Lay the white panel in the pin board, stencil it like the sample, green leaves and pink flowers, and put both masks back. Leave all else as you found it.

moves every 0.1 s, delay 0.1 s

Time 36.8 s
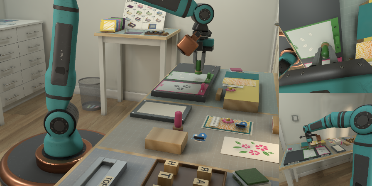C519 R566591592500600499594500467021

R499509501
hold
hold
hold
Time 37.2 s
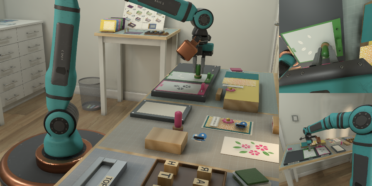C519 R566595593500600500594500467021

R498501501
R497502501
R496502502
R496502502
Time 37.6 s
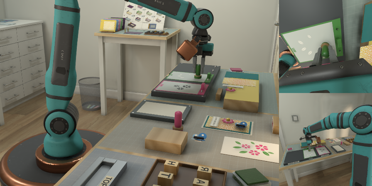C519 R565595593500600500594500467021

R496502502
R496502502
R495502502
R495501502
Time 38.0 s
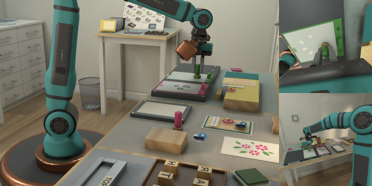C519 R565595593500600500594500467021

R496498501
R497494503
R495493513
R493493526
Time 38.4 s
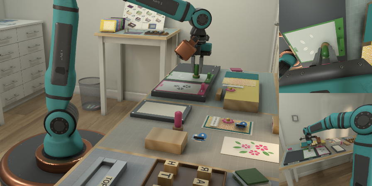C519 R564594594500600500594500467021

R491496536
R491500538
R493504529
R495506517
